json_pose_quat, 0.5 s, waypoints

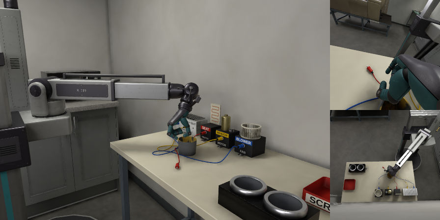R 480 -529 945, 3 -38 -93, -95 29 -15, 9, tips 17 28 104, 18 67 105, 6 36 86, -9 32 78, -19 33 70. Base. Camera -151 -1325 1297, 55 81 -21, 82 -57 -1
{"arm": {"position": [0.480, -0.529, 0.945], "rotation": [0.099, 0.574, -0.795, 0.166], "gripper": 0.009, "thumb": [0.017, 0.028, 0.104], "index": [0.018, 0.067, 0.105], "middle": [0.006, 0.036, 0.086], "ring": [-0.009, 0.032, 0.078], "little": [-0.019, 0.033, 0.070]}, "base": [0.000, 0.000, 0.000]}

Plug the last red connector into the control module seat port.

{"arm": {"position": [0.430, -0.573, 0.878], "rotation": [0.131, 0.458, -0.873, 0.107], "index": [0.017, 0.068, 0.105], "ring": [-0.009, 0.031, 0.078], "little": [-0.018, 0.033, 0.071]}}
